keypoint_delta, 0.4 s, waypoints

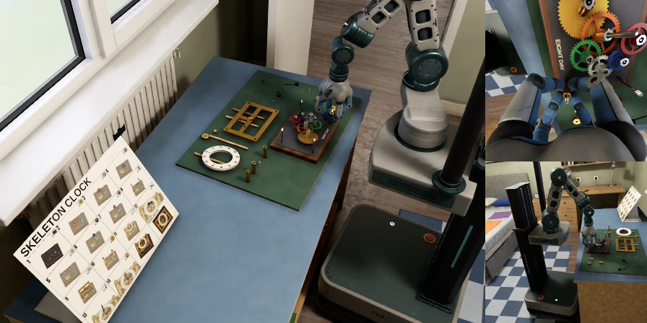R 305 1069 1330, 0 100 2, -18 -2 98, 17, tips 0 -17 157, 18 0 157, 0 19 157, -18 0 157. Base. Camera 1139, 0 70 72, 100 0 0

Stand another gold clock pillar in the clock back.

R492430494502500495501500503t500498500i501500500m500500500r500500500 B500500500
